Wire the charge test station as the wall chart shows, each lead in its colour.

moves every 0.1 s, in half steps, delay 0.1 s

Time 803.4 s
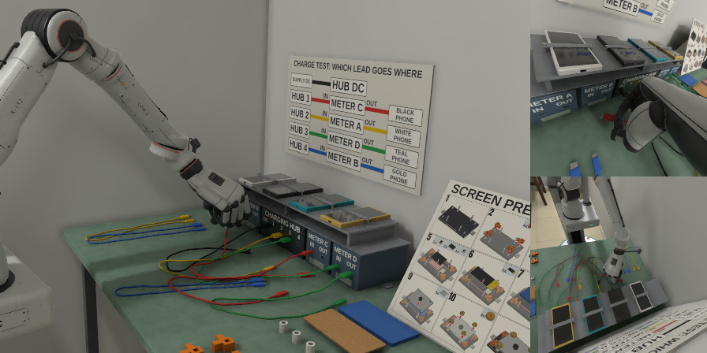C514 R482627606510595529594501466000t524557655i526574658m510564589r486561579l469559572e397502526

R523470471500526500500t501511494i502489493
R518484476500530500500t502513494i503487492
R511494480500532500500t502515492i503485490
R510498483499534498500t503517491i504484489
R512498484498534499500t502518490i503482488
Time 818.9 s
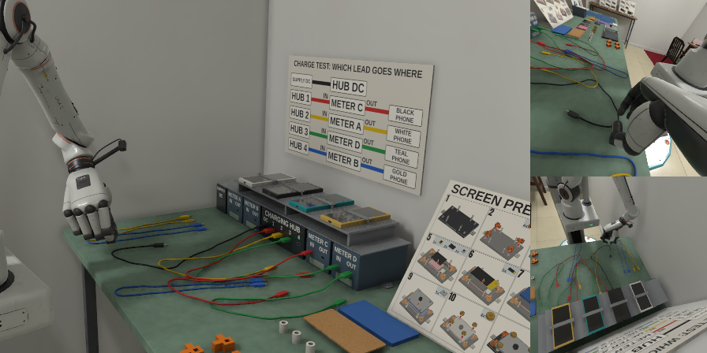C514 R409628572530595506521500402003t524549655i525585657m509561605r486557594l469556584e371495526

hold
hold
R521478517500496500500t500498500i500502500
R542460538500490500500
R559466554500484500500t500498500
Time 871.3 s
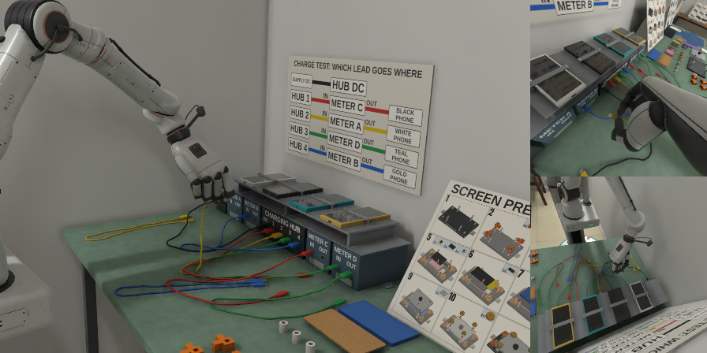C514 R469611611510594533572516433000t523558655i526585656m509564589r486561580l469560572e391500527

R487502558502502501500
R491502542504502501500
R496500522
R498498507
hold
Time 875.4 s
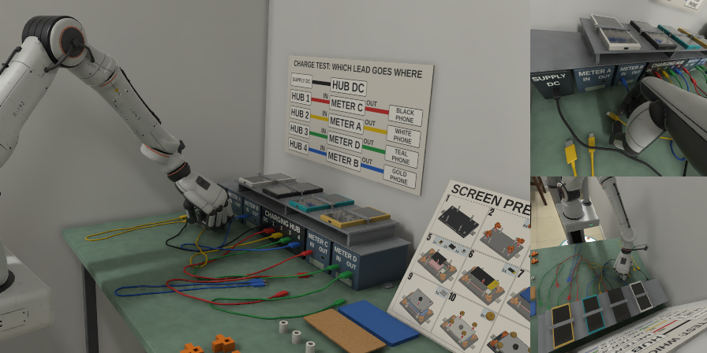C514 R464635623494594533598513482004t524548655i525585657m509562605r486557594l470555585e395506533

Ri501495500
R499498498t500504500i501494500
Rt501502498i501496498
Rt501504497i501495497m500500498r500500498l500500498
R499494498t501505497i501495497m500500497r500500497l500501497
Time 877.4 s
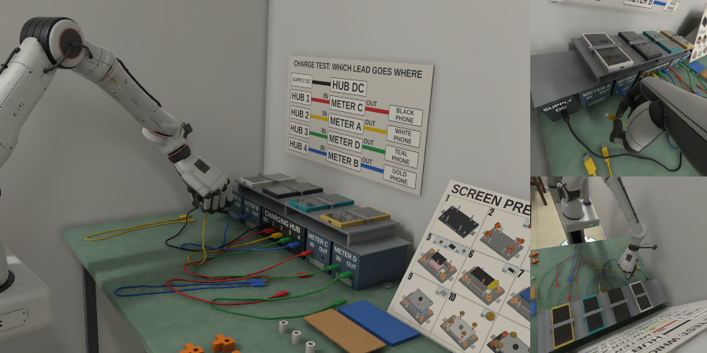C514 R465625629501594534590514459000t524552655i528579658m510562595r486559585l470558577e393508537

R502498514502534501500t502515492i502486491m500501499l500500498
R502498514502534501500
R502498514502534501500t502516492i503485491m500501498r500501498
R508500521502530501500
R514502536502522501500t503517491i501484490m500500498l501501499
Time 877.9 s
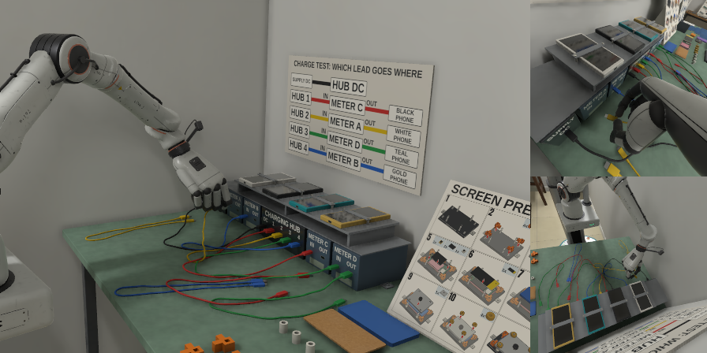C514 R466625634511593534571517432000t524553655i528579658m510563593r486559582l469558575e395518546

R517506539500512500500
R520510528500504500500t504518490i503483489r500501499l500501499
R516508514
Rt504519489i504482489m500500498r500501498l500500499
R502498499
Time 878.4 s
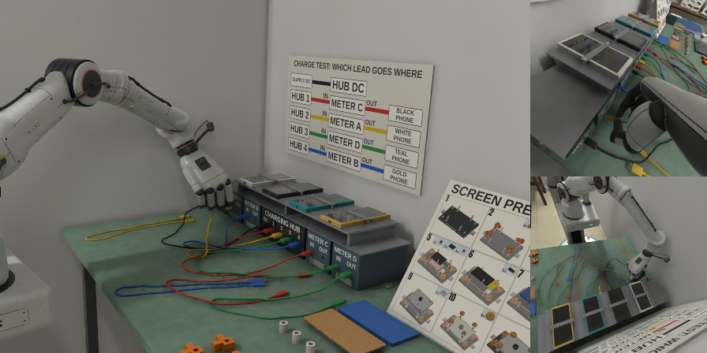C514 R471627641514593533565517426000t524553655i527579658m510563591r486560581l469559574e397528552

hold
hold
hold
R501498496504506499500
R502498493506510498500
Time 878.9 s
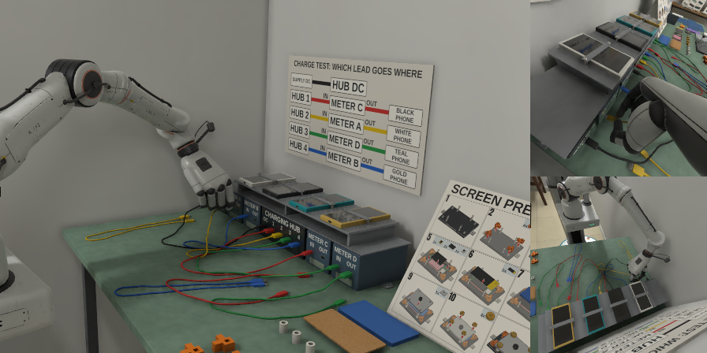C514 R471627641514593534565517426000t524552656i526579657m510563590r486561580l469559573e397528552

hold
R501498496501502502500
R499498498
hold
hold
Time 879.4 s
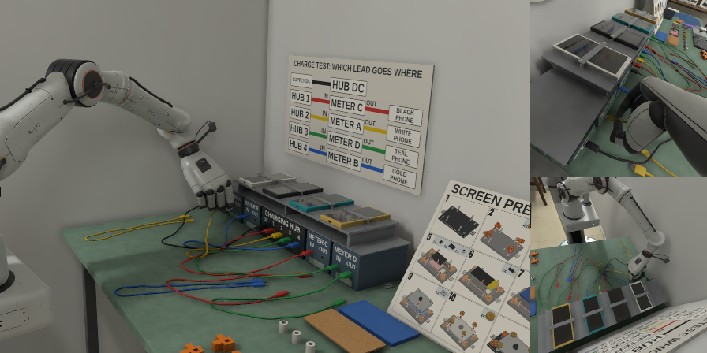C514 R471627641515592535562519424000t524552656i526579657m510563590r486561580l469559573e398528552

hold
R501496498
hold
R504496499
R504498501
R504498501
R504498501
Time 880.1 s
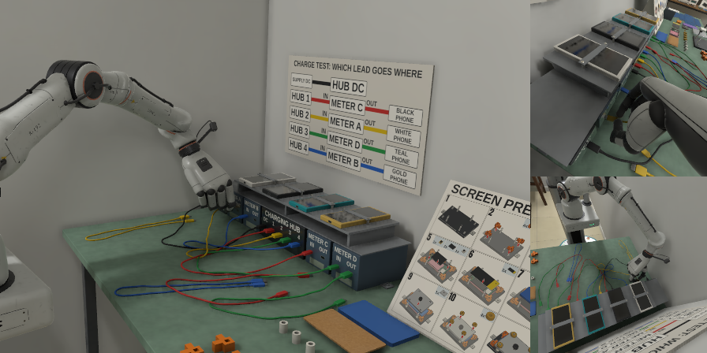C514 R472627641515592535562519424000t524553655i526579657m510563590r486561580l469559573e398529552

hold
hold
hold
R502498501
R501498504499498498500
R501498504499496498500
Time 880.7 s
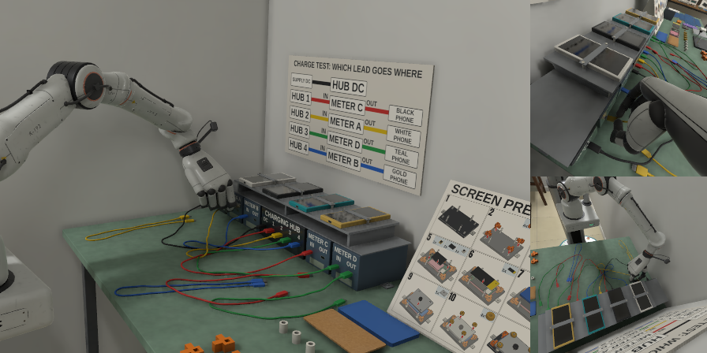C514 R472627641515592535562519424000t523553655i526579657m510563590r486561580l469559573e398529552

R502496506500496500500
R504496505502496499500
R502496508502494499500
hold
hold
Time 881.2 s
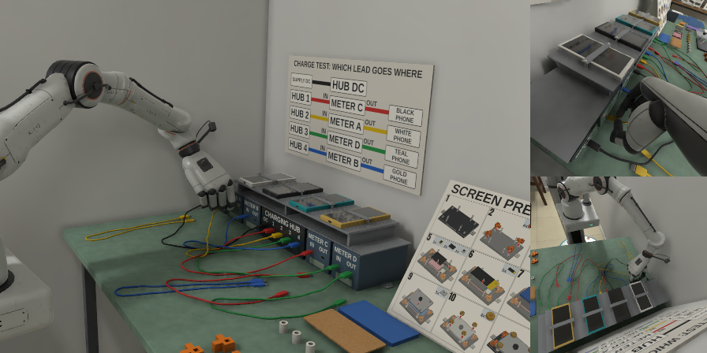C514 R472627642514592535564518426000t524553655i526579657m510563590r486561580l469559573e398529552

hold
hold
hold
R505498503500502500500
R504496501500504500500
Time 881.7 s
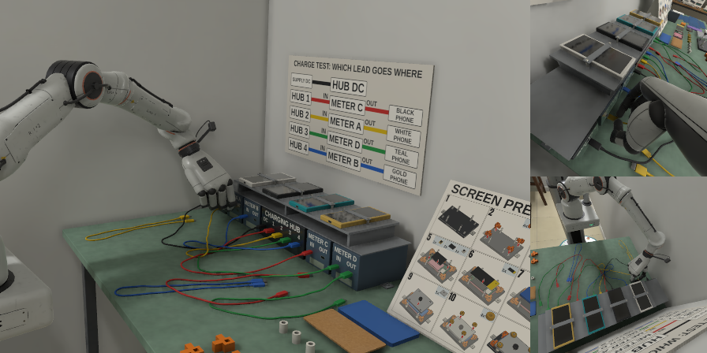C514 R472627642514592535564519426000t523553655i526579658m510563590r486561580l469559573e398529552

R504496501502506499500
R504496501502506499500
hold
hold
R504496499
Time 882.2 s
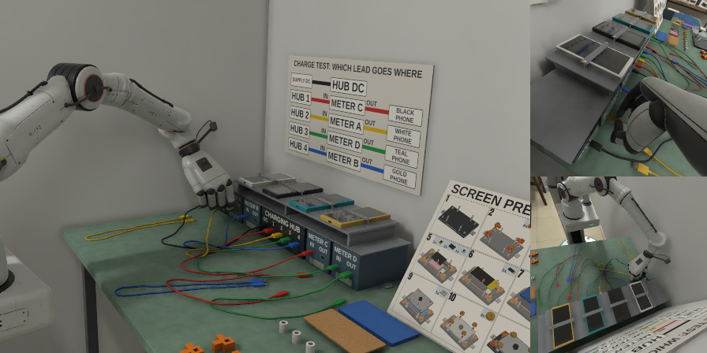C514 R472627642516592535561519423000t523553655i526579658m510563590r486561580l469559573e398530553

R503498497
R503498495
R505498495
hold
hold
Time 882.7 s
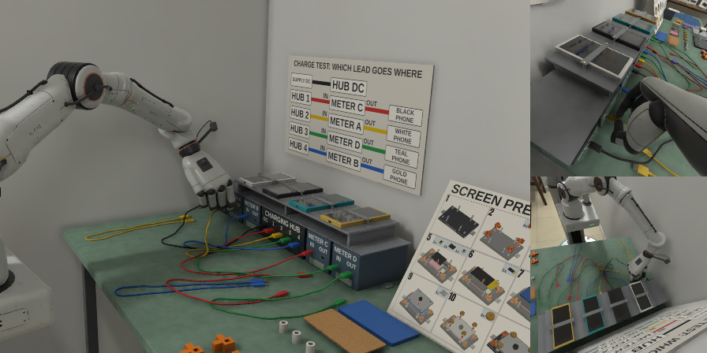C514 R472627642516592535561519423000t522553655i526579658m510563590r486561580l469559573e398529552

R504498499
R506498500
hold
R505496503
hold
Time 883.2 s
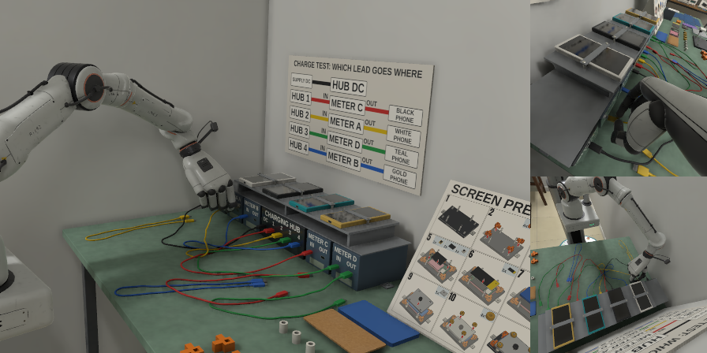C514 R473627642515592535561519423000t522553655i526579658m510563590r486561580l469559573e398530552

hold
hold
Rt507520489m500501499l500500499
hold
R504496501502498499500
R505494503502496499500
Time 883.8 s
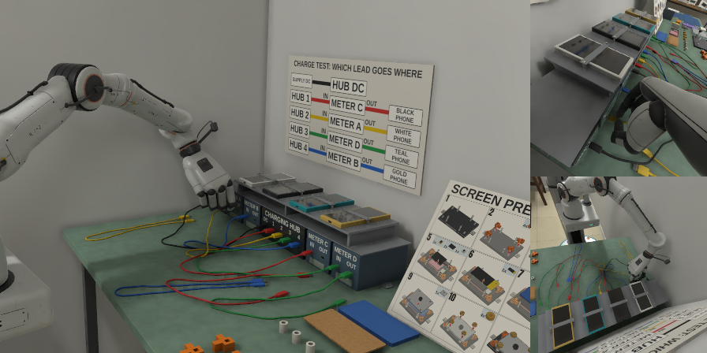C514 R473627642516592535561519423000t522553655i526579658m510564589r486561580l468559572e398530553

R505494505500494500500
R505494505500494500500
R505496505
R505496505502496499500
hold
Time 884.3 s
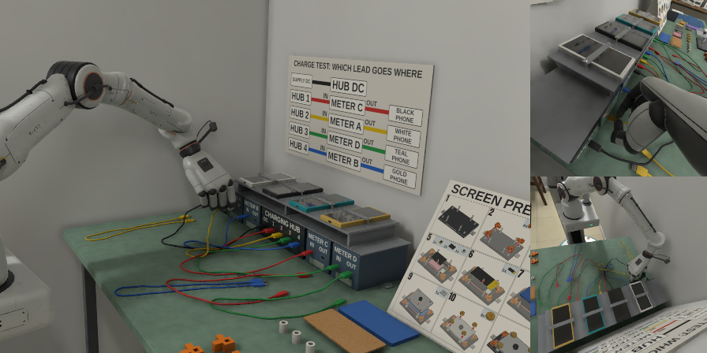C514 R472627642514592536564519425000t523553655i526579658m510564589r486561580l468559572e398529552

hold
R505494503500500500500
hold
R507494502
hold
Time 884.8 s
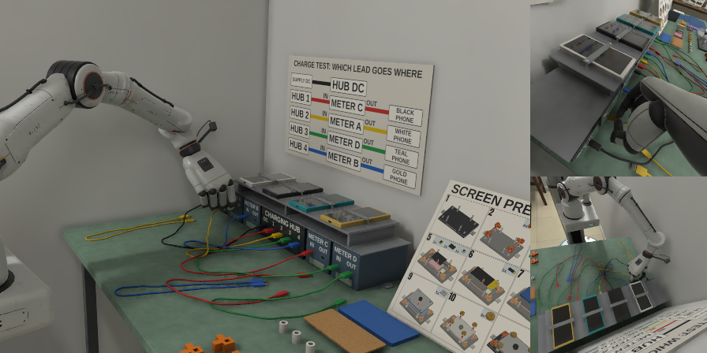C514 R472627642514592536564519426000t523553655i526579658m510564589r486561580l468559572e398529552

R506496500
R506498500
R504500501
R505500503
R503500503
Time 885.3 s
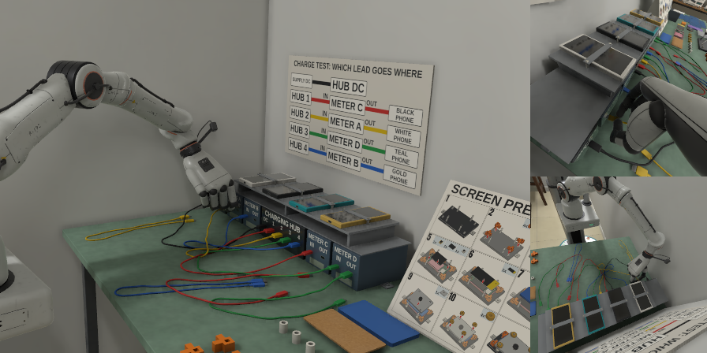C514 R473627642514592536564519426000t524553655i526579657m510564589r486561580l468559572e398529552

R504496505
R502494506
hold
R503492503
R505490503
